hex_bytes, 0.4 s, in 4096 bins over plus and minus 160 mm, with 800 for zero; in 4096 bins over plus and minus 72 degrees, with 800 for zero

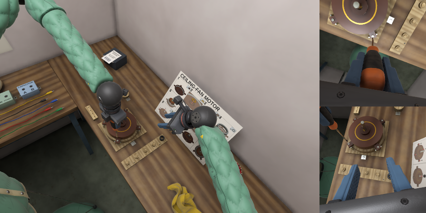R 93 699 406, -55 76 36, 53 -1 85, 46. L -120 748 410, 0 100 0, 74 0 -67, 29. Base. Camera 1801, 9 82 56, 99 -10 0

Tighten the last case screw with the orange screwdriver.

8038028038008008009407EB80C8B38018007F2D38800800800
